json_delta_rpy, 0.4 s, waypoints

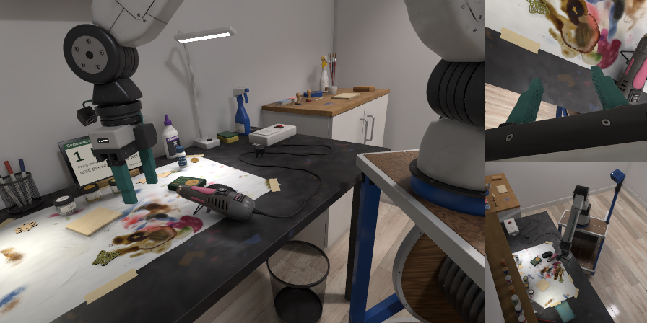R 827 -18 145, -1 0 -100, -14 -99 0, 64. Camera 613 390 343, 5 -93 -37, -100 -2 -9

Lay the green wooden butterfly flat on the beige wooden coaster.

{"arm": {"position": {"x": 104.2, "y": 15.6, "z": -90.1}, "rotation": {"roll": -0.1, "pitch": -0.7, "yaw": -2.8}}}
